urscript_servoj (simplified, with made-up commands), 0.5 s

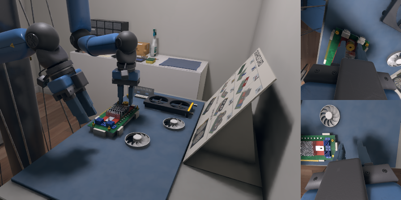R joints -9 -21 127 1 -78 -1, 399 -162 969, 46 8 -88, 17 -99 0, 34. L joints -23 -3 106 0 -103 127, 390 83 915, 0 0 -100, 97 24 0, 28. Torso joints 802. Base. Camera 738 -577 1253, -32 86 -41, 93 37 6
right: servoj([-0.1601, -0.3694, 2.2208, 0.0100, -1.3639, -0.0109])
right: rq_move(162)
left: servoj([-0.4040, -0.0490, 1.8504, 0.0022, -1.8000, 2.2151])
left: rq_move(178)
set_torso([0.802])
set_base([0.000, 0.000, 0.0000])

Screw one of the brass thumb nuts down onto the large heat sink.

left: servoj([-0.4042, -0.0515, 1.8507, 0.0022, -1.7983, 2.2195])
left: rq_move(225)
